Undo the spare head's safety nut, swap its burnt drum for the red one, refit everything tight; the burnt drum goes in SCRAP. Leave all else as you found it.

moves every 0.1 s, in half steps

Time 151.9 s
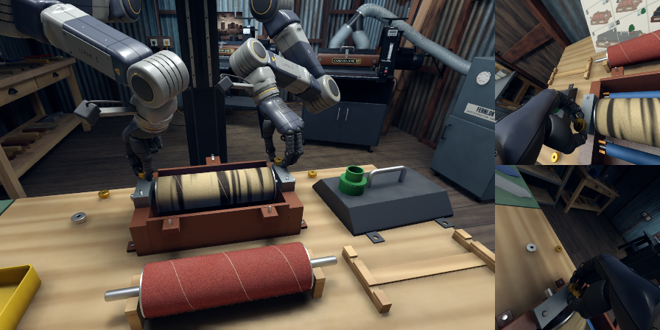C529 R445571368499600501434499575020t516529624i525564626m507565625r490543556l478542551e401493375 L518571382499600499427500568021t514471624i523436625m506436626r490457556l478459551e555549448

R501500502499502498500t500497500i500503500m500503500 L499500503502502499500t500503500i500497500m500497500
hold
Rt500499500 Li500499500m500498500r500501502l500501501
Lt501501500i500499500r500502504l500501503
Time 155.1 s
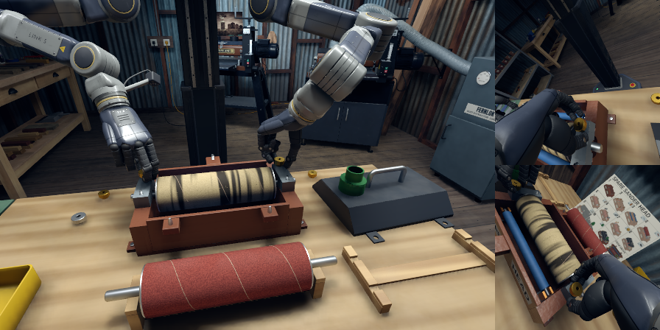C529 R445571369500600501559501419027t515526624i524568626m507568625r490541566l479539559e354500405 L519571382499600500566500425028t515474624i523431625m506431625r490460566l478460559e573507423

R502498499500582500500m499500500 L500500500500580500500e454478442
R500498500498546501500e532588508 L498498501500542500500
Re517580532 L499498503500512500500
R501500506i501500500e513572543
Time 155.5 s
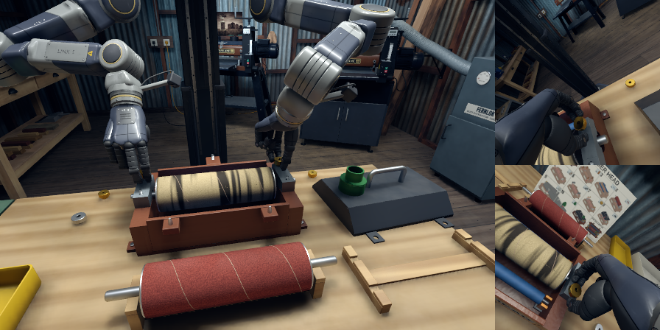C529 R445571368501600501524501403027t515526624i523568625m506568625r490541566l479539559e360521408 L519571382499600500534500406028t515474624i523431625m506431625r490460566l478460559e567504415

Re517568543
Re522566543 L501500502
Re526564543
R500500500e531560545
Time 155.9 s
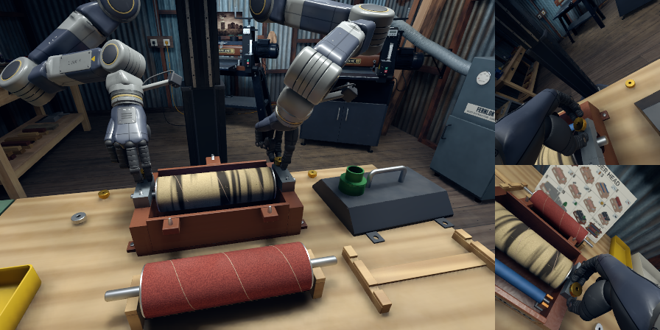C529 R445571369500600501524501403027t515526624i524568625m506568625r490541566l479539559e364536418 L519571382499600500534500406028t515474624i523431625m506431625r490460566l478460559e567504415

Re536558545
Re540554545
R501498502500520500500t500504500i500495500m500495500e556554532 L500500504500520500500t500496500i500504500m500505500
R501498502500564500500 L499500503499562498500
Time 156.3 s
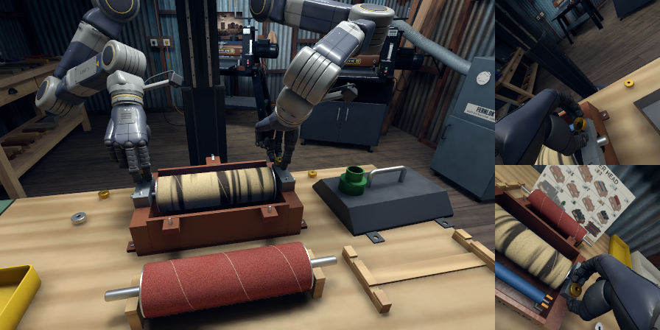C529 R445571369501600501519501402026t515527624i524567626m506568625r490541566l479539559e374548427 L519571382499600500528501404027t515474624i523432625m506432625r490460566l478460559e566504414

R501500502500592500500i500494500m500495500 L498500501497590499500t500496500i500504500m500505500e454460453
R501502502499592503500t500499501i500499500m500499500 L498498501500592500500t500496500i500504500m500501500e456450456
R502500504499554503500t501505499i499497499m500497499 L500498500500554500500t500498499i500501499m500502499
R502500504500486500500t501512497i498494498m500494497r500500497l500500498 L501498502500484500500t501492498i499504499m500505498r500499498l501500499
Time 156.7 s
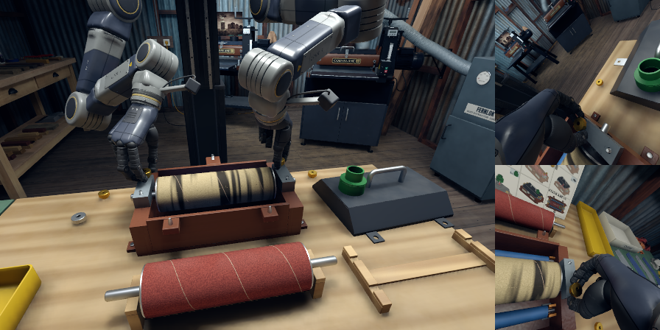C529 R445571369500600501462501407021t515529624i524564626m506566626r490541566l479539559e391555422 L518571382499600500471500404021t515470624i524435625m506435626r490460566l478460559e559497406

R499500503500430500500t502516495i498491497m500491496e436486533 L501498502500430500500t501487496i499507498m500509497r500500497l501500497e528518523
R499498503500402500500r500500497l501500497e403466533 L501498502500402500500t502486496i499508498m500509496r500500497
R499498503499394498500t500515495i499491497m500491497r500500497 L501498502500392500500t502485496i499508498m500510497r500500497
R499500503499392498500m500492497l501501497 L501498502500390500500t502488497i499506498m499508497r500500497l500500498e559526563
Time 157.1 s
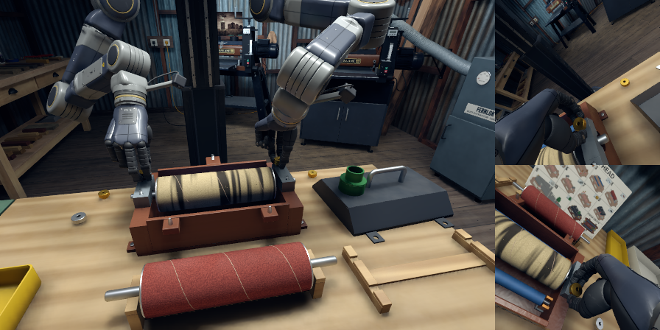C529 R445571369500600501526501403018t516530624i524563625m506564625r490541562l479539556e374548429 L519571382500600500535500406018t515469624i524436625m507436625r490460563l479460556e567502415

R499500503502392499500r500500497 L502498504501392502500t502486496i499507498m499509497r500500497l500500498
R499500503502396499500l500500498 L502498504501396502500t501490498i499505499m500507498r500500497l500499498
R498500501501400497500r500501497l500500498 L501498502500400500500t501489497m500507497r500500497l500499498
R498500501501400497500 L501498502500402500500i499506499l500499498e545516590
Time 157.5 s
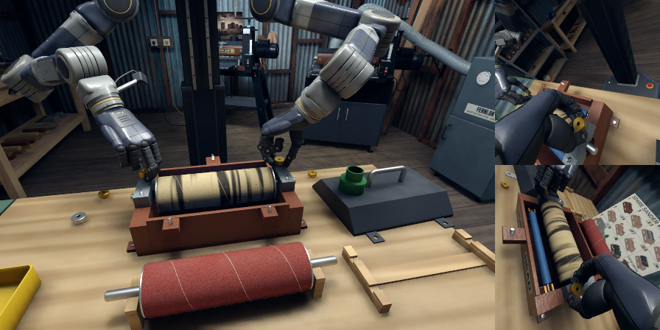C529 R445571369499600501587502450017t516530624i524562625m506564625r490541559l479540554e358531422 L519571382500600500592500460019t515469624i524436625m506436626r491460559l479459554e580507432

R498498501501400497500 L502500504500402500500t502487496i499507498m500508496r500499498l500499498e540504589
R499498498501400497500r499501498l500501499 L500500504500400500500t501489497m500508497l500499498
R499498498499400498500 L499500503500400500500t501486496i498508498m500509497e527486575
R502498499499408498500 L501500502500410500500t502485495m499509496r499499499
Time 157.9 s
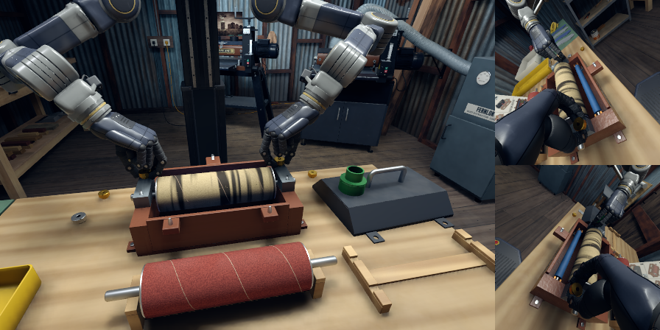C529 R444571369500600501597500523018t516531624i524562625m506564625r490542557l479541552e361523408 L519571382500600500594500534018t515469624i524436625m507436625r491459557l478458551e587507451

R502498499500418500500t499515496r500501499l500501499 L500500504500420500500t502487496i499507498m499508497e513480538
R502498499500424500500 L498500505500424500500t502486496r499499499e499528542
R502498499500424500500 L497500503500424500500t501491497i499506498m500506497r500498499e480588548
R502498499500422500500 L499500503500422500500t501489497m500507497
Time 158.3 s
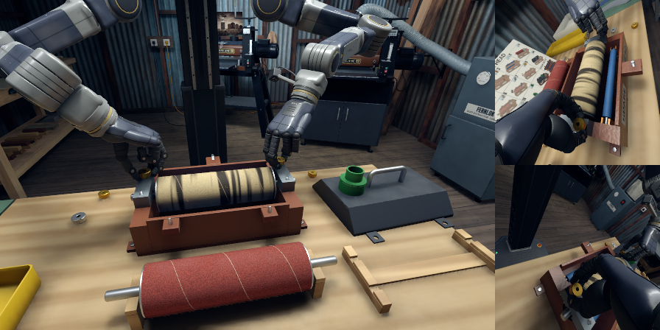C529 R444571368500600501567500574018t516530624i524562625m506564625r490543556l478542551e371518394 L519571383500600500559500580018t515469624i524436625m506436625r490458556l478458551e587513461

R503498501500418500500 L499500503500418500500t502487496i499506498m500508497
R503500501500408500500e571462444 L498500501502408499500t502485496i499507498m500509497
R503500501500396500500e580442440 L498498501502396499500
R504498500500390500500e583428445 L498498501500390500500
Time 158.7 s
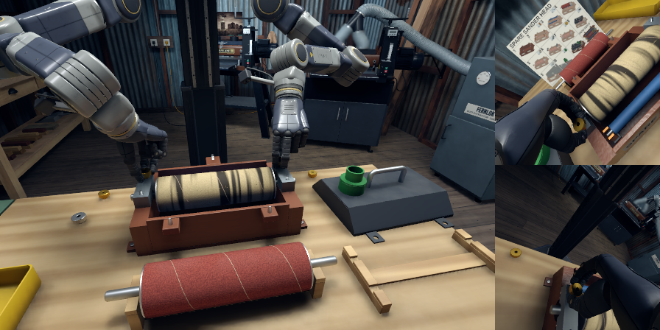C529 R444571368500600500504500600018t516530624i524562625m506564625r490543556l478542551e386509382 L519571383499600500495500600018t514470624i524437625m506437625r490457556l478458551e576534461

R504498500500392500500e578432458 L498500501500392500500t503484495
R503498503500404500500e565450473 L499500503501400497500
R503500503500428500500t499511497i499494499m500495499e549452482 L499500503503426497500t502488497i499504499m500505498
R503500503500492500500t500503499i500498499m500498499 L499500503501492497500t500497499i500501499m500501499e487512491
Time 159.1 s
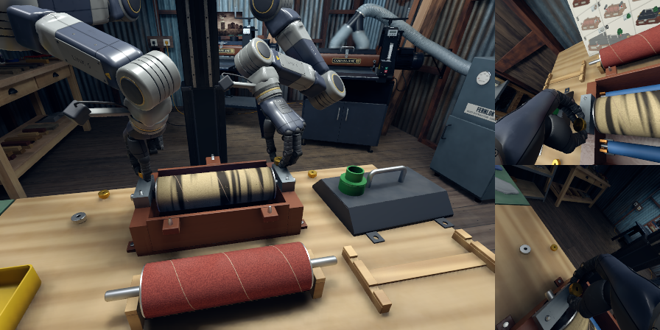C529 R445571368500600501439499580018t516531624i524563625m506564625r490543556l478542551e399497376 L518571382499600500431500573018t514470624i524437625m506437625r490457556l478458551e558547448

R502500504498554501500t500499500i500501500m500501500e476506506 L501500502501556497500t500501500i500499500m500499500
R502500504498590501500t500497500i500502500m500502500e451514513 L502500504502592499500t500502500i500498500m500498500
R501500502498606501500t500497500i500504500m500503500 L500500504502606499500t500503500i500496500m500496500e591430566
R498498501500610500500 L501502506502610499500
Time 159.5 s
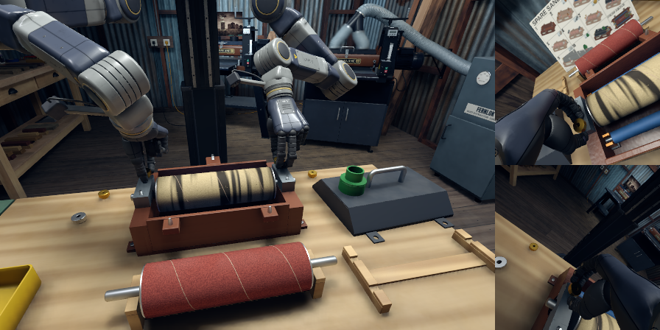C529 R445571368499600500493500600024t515528624i525566625m506566625r490543556l478542551e389499379 L519571382500600500482500598024t515473624i524435625m506435625r490457556l478458551e572538459

R496500502499608498500e413522541 L500502504500608500500
R496500502499596498500r500499502l500499501 L500502504500598500500m500498500r500502504l500502504
R496498502500584500500t500499500i499500500r500500503l501498502e430512545 L502498504501588502500i500499501r500501504l500501503
R499498503500580500500r500500503l501498503 L503498501501582502500r500502507l501502506
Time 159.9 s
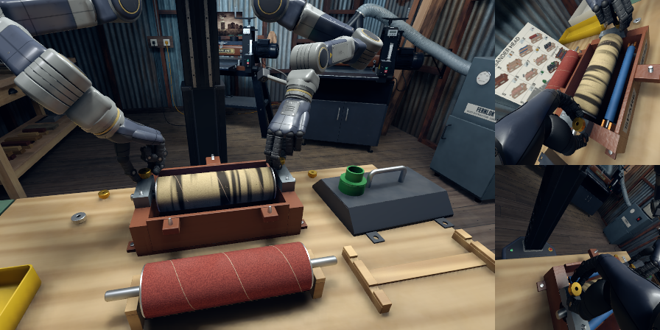C529 R445571368499600500562500578026t515526624i524567625m506568625r490542558l478541552e372502388 L519571383500600501554499584028t515475624i524433625m506432625r490458559l478460554e586516462

R499500503500578500500i499501500r500499503l501499505e440500547 L504500498498578501500
R499498503500578500500r500497504 L501500497498578501500r500501505l501501504e499488463
R497498503500582500500r500498504 L499498498501582502500r500500502l500500502
R497500503498588501500r500498503l500500502 L498498501501590502500r500500502
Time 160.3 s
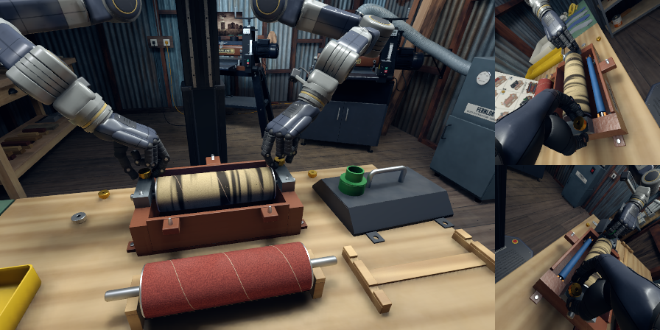C529 R445571369499600501596501528027t515526624i523568625m507568625r490540562l479539557e359501399 L519571382500600500592500539028t515475624i524432626m506433625r490460565l479461558e587510453

R498500501498586501500m500501500r500500502l500500502e466454531 L496498502498588501500m501499501
R499500498499570498500r500500502e484436509 L497500499498570501500
R500500500499556498500 L500500500500556500500
R501500502500550500500r500501501 L501500502500550500500l500500501
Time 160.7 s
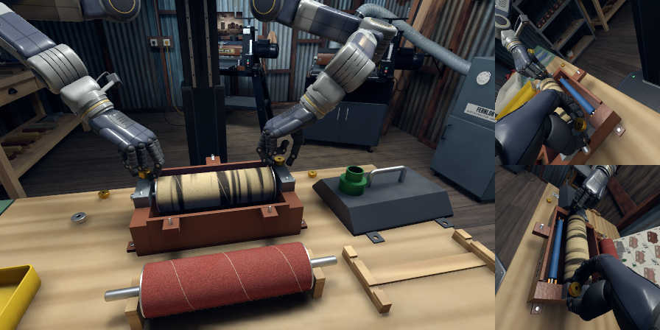C529 R444571368499600501597501474027t515526624i523568625m507567625r490540565l478539559e354490403 L519571382499600500599501485028t515475624i524432626m507431626r490460566l479461559e582511440

R502498505500548500500m499502501e500488500 L501498502499550498500e480490450
R502500505500552500500e485548520 L501498502499552498500e488488468
R501500502500558500500 L498500501500556500500e473486444
R498500501500560500500 L497500499502558499500
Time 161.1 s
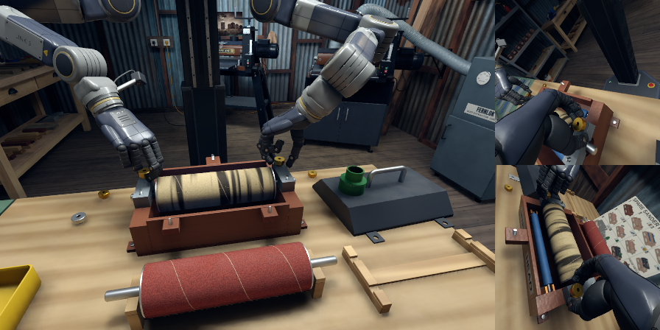C529 R445571369500600501580501439028t515526624i523568625m506569625r490540565l479539559e352496406 L519571382499600500585501447028t515475624i524432626m507431626r490460566l478461560e578509430

R499500498500566500500 L498500501499564498500
R500500500501586502500m500499500 L498500501497584499500e453480434
R502500499499602503500 L500500500500602500500
R502500499499608503500e592606465 L500500500500608500500e439472433
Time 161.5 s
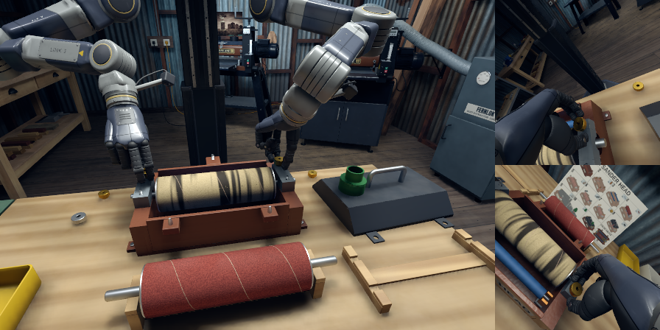C529 R445571369501600501529501404027t515526624i523568625m506569625r490540565l479539559e359520408 L519571382499600500537500407028t515475624i524432626m507431626r490460566l478461560e568505416

R501500502499606503500e604576449 L499500503499604498500e446462443
R502500504499598503500r500500501l500500501e603556451 L499498503499594498500e453452453
R502500505499576503500t500504500i500496500m501495500 L499498503500574500500t500495500i500506500m500506500
R502500505501538502500 L499498503500538500500
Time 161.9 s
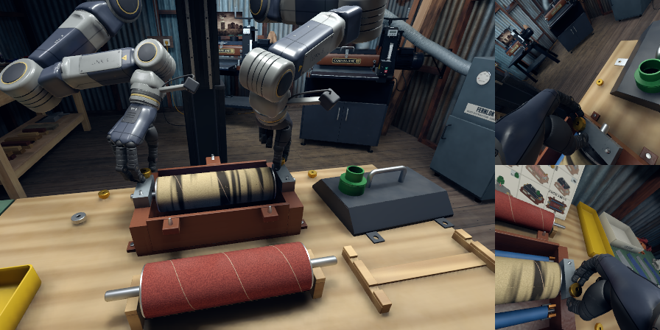C529 R445571369501600500459501409026t515527624i523568625m506567626r490540566l478539560e379534400 L519571382500600500469500405026t515474624i524433626m507433626r490460566l478461560e558497406

Ri500496500m500494499 Lt500495500i500507499m500507499
Rt500503500m500500499 Lt500496500i500501499m499500499
Rt500503500i500501500 Lt501496499i499504499m499504498
Ri500498500m500496499 Lt501490497i498507498m499507497r500500498l501500498
Rt500508498i499495499m500492498r500500497l501500498 Lt502485495i498511497m500511496r500500497
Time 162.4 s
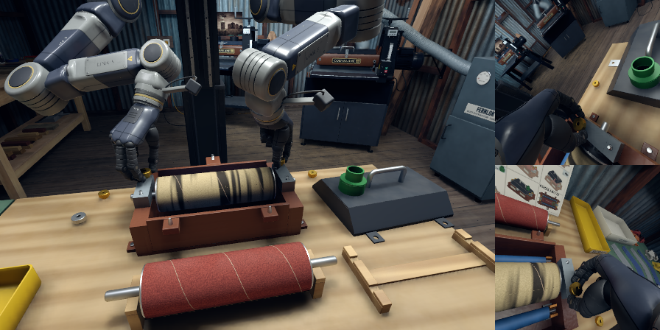C529 R445571369501600501455501411021t515530624i524566625m507566625r490540566l478539560e381535400 L519571382500600500465500406019t515470624i524436626m506435626r490460565l479461559e558497406

Rt501510497i499493498m499491498 Lt502484495i498511497l501500497
R501500502500498500500t501512496i499493498m499491497r500500497l501500497 L499500503500498500500r500500497
R501498502500474500500t501513496i499492498r500500497 L501498502500474500500r500500497l501500497e507504506
R499498503500442500500t501514495m500491496r500500497l501500498 L501498502498440501500r500500497
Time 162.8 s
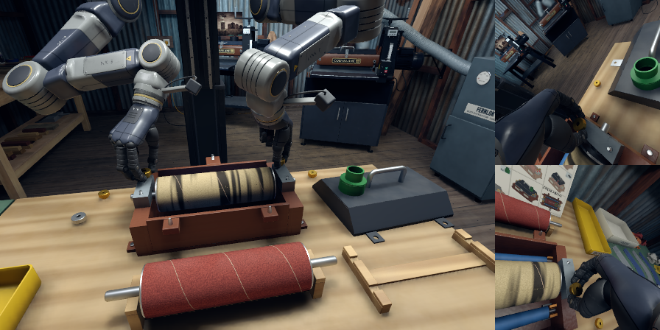C529 R445571369500600501463501407018t515531624i523564625m506564626r490540563l479540557e378533400 L519571382500600500472500404018t515469624i524437626m507436625r490460562l479461556e559497407

R499500503499416498500i499493498m500492497r500500497l500500498e409438526 L501500502498414501500r500500497l500500498e535516530
R499500503499400498500t501510497i499495499m500494498r500500497l500500498 L501500502501400502500r500500497l500500498
R499498503500392500500l500500498e406400536 L501500502501394502500e555522554
R499500503502390499500t500512496i499495498r500501497l500501498 L501498502500392500500t501484495r500499498l500499498
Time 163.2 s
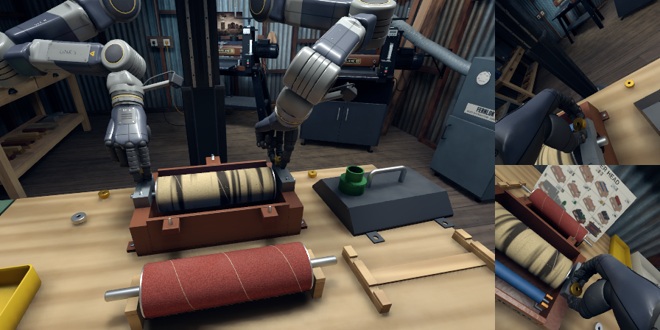C529 R445571369499600501533501406018t516531624i523564626m506564625r490540559l479540554e358516407 L519571382500600500543500410018t515469624i524437626m507436625r491460558l479461553e569501416

R499500503501408497500t500514496i499493498m500492497l500501498e457384502 L501498502500408500500e551516565
R499500503501434497500t500515496l500501498 L501498502501432502500
R501500502501446497500t500514496i499492498r499501499 L501500502500446500500r499499499l500499499
R501500502501448497500l500501499 L501500502500448500500e525506541
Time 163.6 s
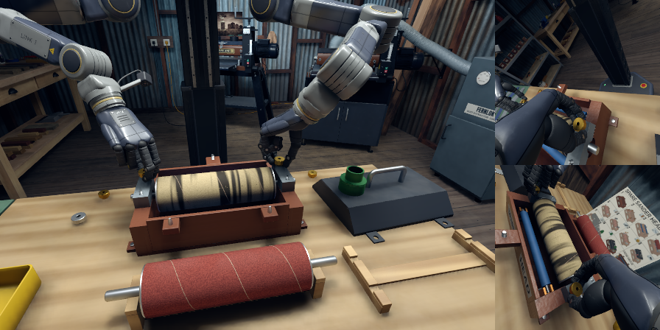C529 R445571369500600501579501439018t516531624i523564625m506564625r490541557l478541552e353493405 L519571382500600500585501448018t514469624i524437626m507436625r490459557l479459552e578505428

R500500500500450500500r500501499l500501499 L501498502498450501500
R499500498500454500500e518470481 L501498502498454501500r500498499l500499499
R499500498500456500500 L501498502500456500500
R500498500499456498500t499514495r499501499 L500498500500458500500e516500535
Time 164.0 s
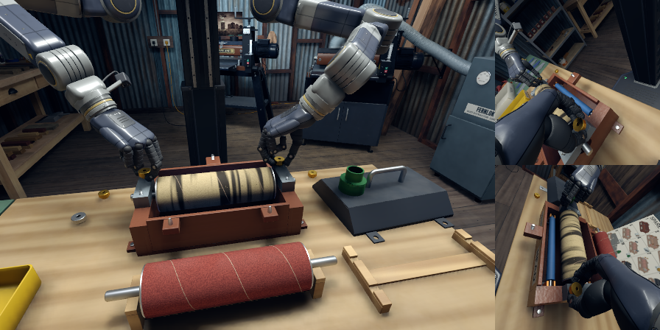C529 R444571369499600501596501470018t516531624i523564625m506564625r490542556l478542551e355485401 L519571382499600500598501482018t514469624i524437626m507436626r490457556l478458551e583506438

R500500500500454500500 L500500500500458500500
R500500500500442500500 L501500502499444498500e518492545
R500500500500422500500 L501500502499422498500e523480556
R502500499502414499500 L501500502500414500500e524456548
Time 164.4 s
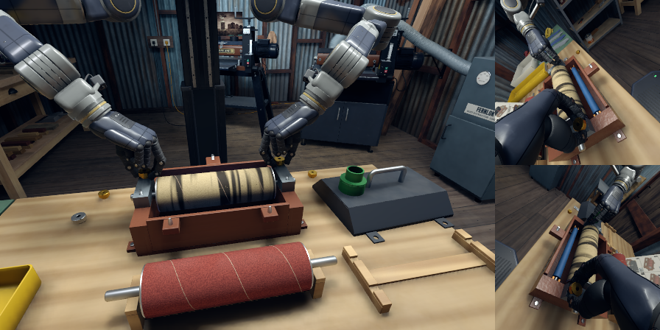C529 R444571368499600500599501515018t516531624i523564625m506564625r489543556l478542551e357497400 L519571382500600500596500526018t514469624i524437626m507436626r490457556l478458550e587503448

R502498499502424499500 L501500502500426500500
R500498500500436500500e544510461 L501500502500438500500e507444506
R501500502500442500500 L501500502500444500500e505470506
R503500501500440500500 L500500504500442500500e503530525
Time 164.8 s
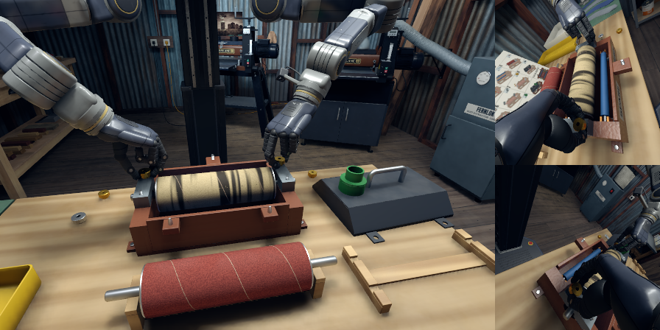C529 R444571368500600501579499562018t516531623i523564625m506564625r489543556l478542551e366500392 L519571383500600500572500569018t514470624i524437626m507436625r490457556l478458550e590494452

R503498501498436501500 L500500504500438500500e496576535
R503498501498434501500t498514496 L499500503500434500500
R503500501500428500500e564494462 L499500503502428499500
R503500501500412500500 L501500502502412499500
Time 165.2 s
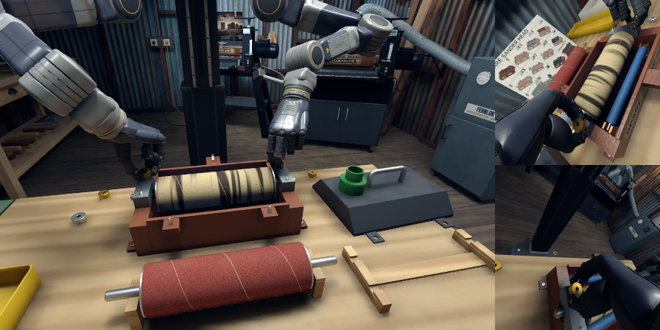C529 R445571368501600501539499592018t516531624i523564625m506563625r489543556l478542551e378499384 L518571383500600500530500595018t513469624i524437626m507436626r490457556l478458550e587512458

R503500501498398501500e590482457 L500500500500396500500
R503500501498392501500 L500500500500390500500t504484495m499509497
R503500501499394503500e578482474 L501500502502392499500e420578415
R503500501499404503500 L499500503501402497500
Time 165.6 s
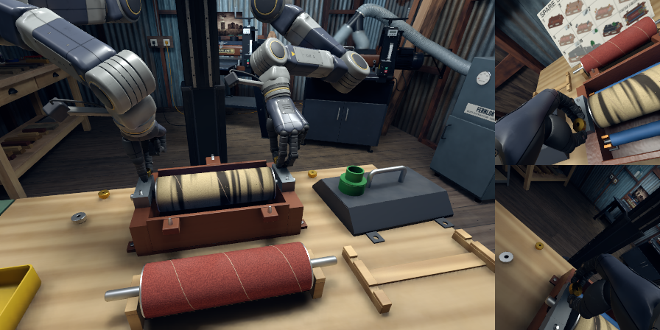C529 R445571368500600500463500593018t515531624i523564625m506564625r489543556l478542551e395496377 L518571382498600500453499588018t514470624i524438626m506437625r490457556l478458550e572534448

R503500503500432500500t498509497i500495498m500495498 L499500503501434497500t502489497i499506498m500505498
R501498502500498500500t500502500i500499500m500499500e506500499 L500500504502500499500t500497500i500501500m500501500e499496494
R501500502498560501500t500499500i500501500m500501500e475510507 L500500504501560497500t500501500i500499500m500498500e557456534
R501500502498594501500t501497500i499502500m500502500 L500500504501592497500t499502500i500497500m500497500
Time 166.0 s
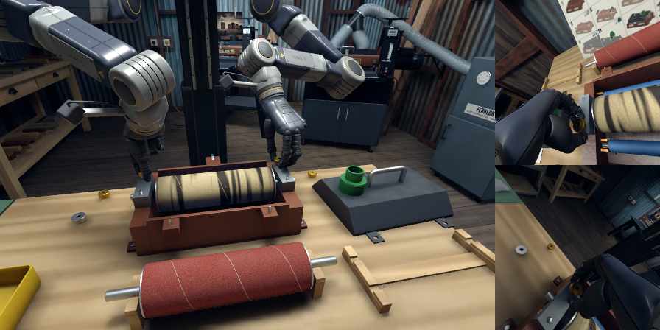C529 R445571368500600500457500590020t515530624i524565626m506566626r489543556l478542551e397495376 L519571382500600499448500585020t515472625i524437626m506437626r490457556l478458550e571535446

R499500503498606501500t501497500i499503500m500502500e431522522 L500500504502606499500t499503500i500496500m500496500e582412570
R497500503501608502500m500502500 L500500504500610500500t499503500i500496500m500496500
R496498502500602500500e420514536 L500500504500604500500t500502500e560376532
R496498502500584500500t500499500r500499501l500499501 L499500503501586502500i500498500r500501502l500501501
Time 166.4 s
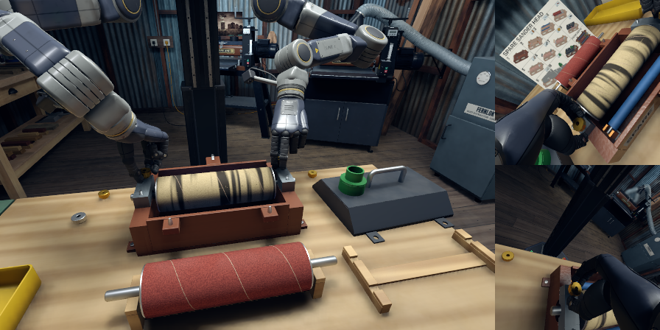C529 R445571368499600500535500594025t516527624i523568626m506568626r489543556l478542551e380499383 L519571383501600500524499597028t514475625i524433626m506432626r490457556l478458550e587513457

R496500502500566500500r500500503l500500503e443506534 L500500500501568502500
R499500503500560500500t500498501i501500500r500499503l500499504 L500498500499562503500i500498500
R497498503500558500500r500499507l501497504e455500531 L502498499498558501500r500500501l501500501
R497498503500554500500r500500504l501498505 L501498497498554501500m501499500l501500501e496474477
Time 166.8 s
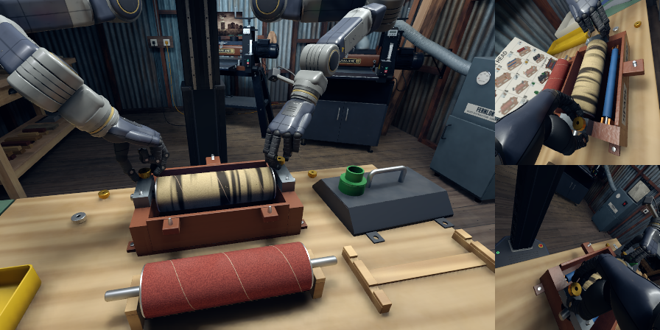C529 R445571368499600501575500567027t515526625i524568626m506568626r490541560l478540555e368500390 L519571383500600500567500574029t514475625i524431626m506432626r490458558l478459552e590491451

R497500503500552500500r500500504l500500503 L498498501500552500500i500501500r500502503l501501503
R499500503499552498500l500500503 L497498503501554502500t501500500r500502504l500501504
R499498503498562501500r500500502l501500502e463488534 L499500503500564500500
R498498501498578501500r500500502l501500501 L498500501498580501500
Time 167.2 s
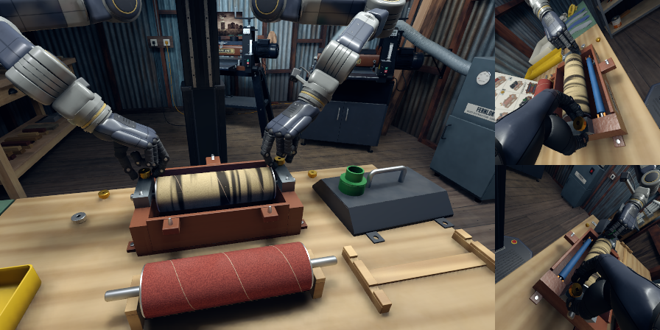C529 R445571369499600501596500529027t515525625i524568626m506568626r490541564l478539559e359499398 L519571383500600500592500540029t515475625i524432626m507432625r490460562l478460555e589498449

R497502499498584501500m500501500l501500501e467454530 L497498499498584501500r500500501
R500502500500566500500r500499501e485446511 L497498499500568500500l501500501
R501500502499548498500m500502500e504436494 L498500501500548500500r500500501
R501500502500540500500 L501500502500540500500r500500502l500500502
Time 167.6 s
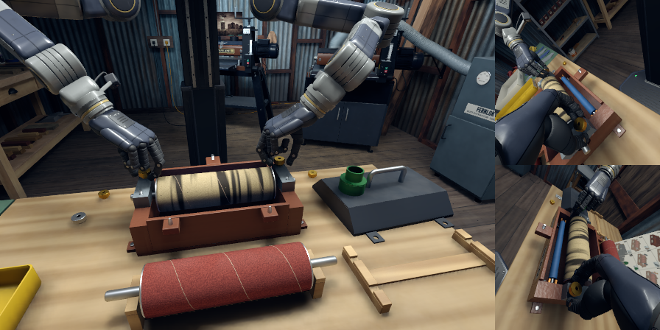C529 R444571368500600501598500479027t515525625i524568626m506567625r490541566l479539560e355487401 L519571382499600500599501490029t515475625i524432626m507431625r490460563l479460557e584503439

R501500502500538500500 L501500502500538500500
R502498504500538500500e516460486 L501500502500536500500r500500502e483494462
R502500505502540499500e492516506 L501500502499540498500r500500502l500500501
R502500504502544499500e469576525 L498498501499544498500
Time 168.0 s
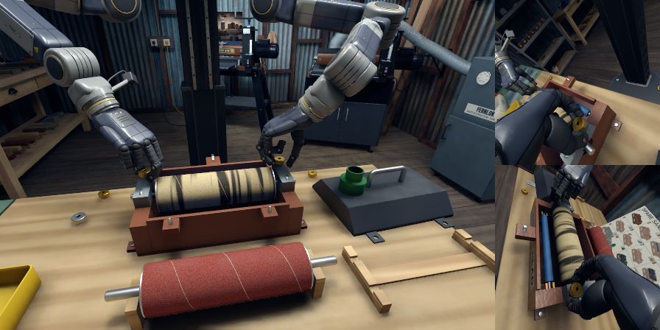C529 R445571369500600501588501452028t515525625i524568626m506568625r490540566l479539560e357480400 L519571382499600500592501461029t515475625i524432626m507431625r490460565l478460558e581502432

R498500501500548500500 L496498502500546500500
R497500499498550501500 L498498501500548500500l501501501
R500500500499554503500i500501500 L501500502499552498500
R503500501499574503500e523604503 L501500502499572498500e454488442
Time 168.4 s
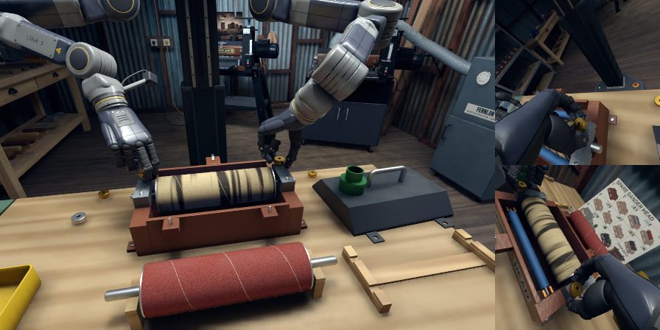C529 R444571369500600501564501423028t515525625i524568625m506569625r490540566l479539560e353502407 L519571382499600500571500429029t515475625i524432626m507431625r490460566l479461559e575502423

R503498501499596503500t500506500i500495500m500496500 L500500500500596500500t500495500i500505500m500504500
R500498500498608501500m500495500e580610468 L498500501500606500500t500494500i500506500m500505500e435480435
R500500500500608500500t500506500i500494500m500495500 L496500502500606500500t500494500i500507500m500505500
R501500502501598502500t500502499i500499500m500499500e603576460 L498498501497598499500t500499500i500502500m500505500e451476459
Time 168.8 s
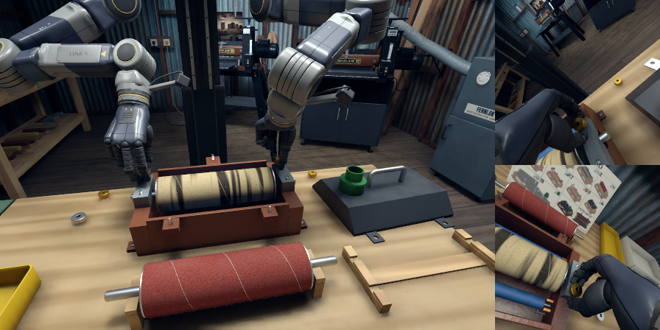C529 R445571368502600501492501400021t515528625i524564626m506565625r490540566l479539560e368525402 L518571382499600500502500400021t515471625i524435626m507435626r490460566l479461560e562498409

R502500504499576503500t501509497i499497499m500498499l500500499 L501500502498576501500t500496499i499505498m500502499
R502500504499514503500t502515496i499494498m500495498r500500497l500500497 L503500501500512500500t500489497i499508497m499504498r500500498l500500498
R501500502501450502500t503518494i498491497m500492496l501500497e449462510 L503500501500448500500t501483494i498511496m499507496r500500497e517510514
R498500501500410500500t503517495r500500497 L501498502500410500500l501500497
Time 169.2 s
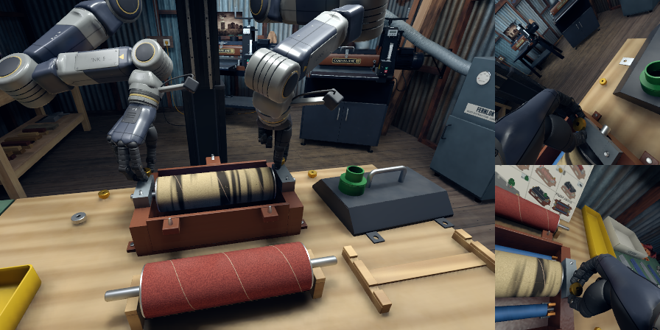C529 R445571369501600501479501402018t515531624i524563625m506564625r490540563l479539557e372528400 L519571382499600500488500401018t513469624i524437625m506436625r490460564l479461558e560497408

R499500503500396500500t502516495m500493497r500500497l501501497e398410537 L501498502500394500500t504483495i498511497m500508497r500500497e554522546
R499500503500390500500t501518494 L501498502500390500500t504486496i499510498m500507498r500500497l501499497
R499500503502392499500r500500497l500500498e436378518 L501498502500394500500t503489497i499508498m500505498e561518567
R499500503501414497500r500501497l500500498 L501498502501416502500r500500497l500500498
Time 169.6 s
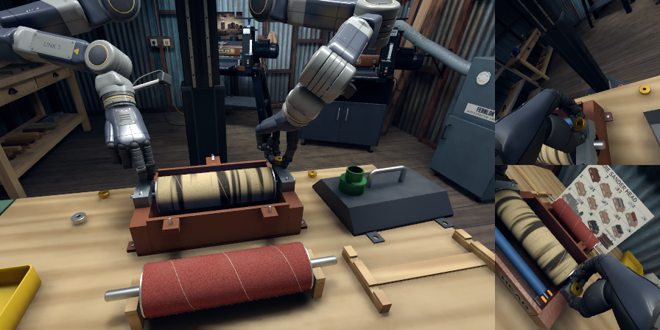C529 R445571369499600502555502417018t516531624i523564625m506564624r490540560l479540555e354506406 L519571382500600500564500423018t514469624i525437626m506437625r490460561l479460555e573501420

R501500502499438498500t501517495i499491497l500500498e493406484 L501498502501440502500m500505498l500500498
R501500502499448498500 L501498502500450500500r500499497l500500498e528506542
R499500503501450497500t500514496i499492498m500494498r500501498l500501498 L501498502500450500500l500499498
R498498501501454497500t500512497i499494499m500495499e530418469 L502498504498454501500e524500539
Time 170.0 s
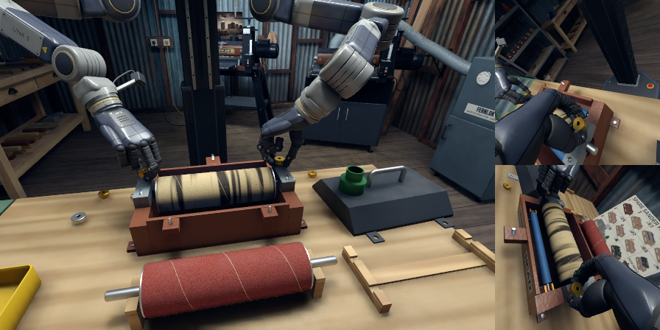C529 R444571369500600501585501448018t515531624i524564625m506565625r490541558l478540552e355484401 L519571382500600500590500456018t515470624i524437626m506437625r491459558l479460552e580503430

R500498500500460500500i499493498r500501498 L502498504498458501500r499499498l500499499
R500500500498460501500t501514496i499491498m500494498r500501499l500501499 L501498502500460500500
R500500500500460500500t501517495i499491497m500493497 L499498503500462500500t503487496i498509497m500506498r499499499l500499499
R500500500499460498500i498491497 L499498503500462500500t503485496i498510497m500507498r500498499e514498531
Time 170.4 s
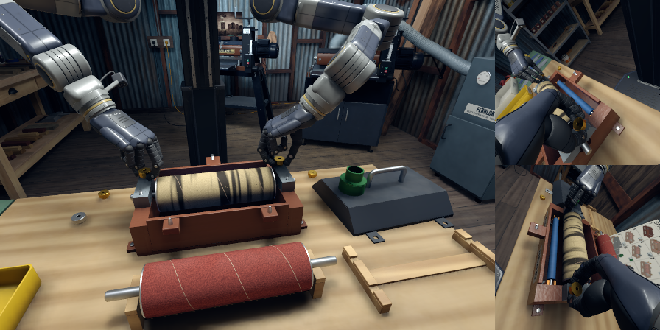C529 R444571369499600501597501475018t516531624i524563626m507564625r490542556l478542551e356485401 L519571382500600500599500486018t514470624i524437626m506436625r490458556l478459551e584503439

R500500500499454498500 L501498502500456500500t503488497i498508497m500505498
R500500500500434500500e514558487 L502498504500436500500i498508498e522480549
R501500502500416500500 L502500504500416500500
R501500502502420499500e542534461 L501500502500422500500t503487496e518444529
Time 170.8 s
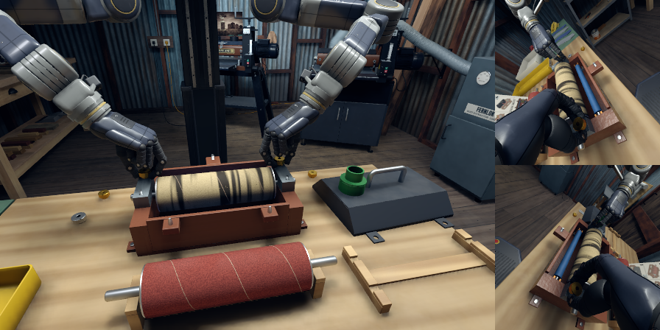C529 R444571368499600500597500523018t516531624i524564625m507564625r490543556l478542551e358496398 L519571382500600500594500534018t514469624i524436626m506436625r490457556l478458551e588499449

R501500502502436499500 L499498503500438500500t503486496i498510497m500506498
R501500502500446500500 L499498503500446500500
R501500502500448500500e542506466 L500498504500450500500t503488497i499509497m500505498e502468499
R501500502500448500500e528502479 L498500505501450502500e503522516
